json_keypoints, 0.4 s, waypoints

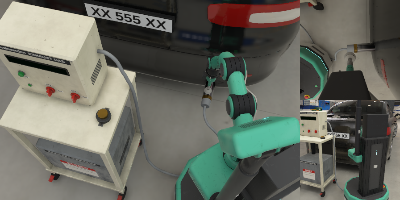R 526 -200 403, 1 0 -100, 71 -71 0, 40. Camera -173 496 2007, 44 -21 -87, -48 -88 -3
{"arm": {"points": [525.3, -200.6, 522.7, 504.7, -178.9, 402.7, 547.2, -221.3, 402.8]}}

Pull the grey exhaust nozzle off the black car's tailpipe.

{"arm": {"points": [520.4, -202.4, 456.5, 499.8, -182.2, 336.3, 542.9, -224.0, 336.8]}}
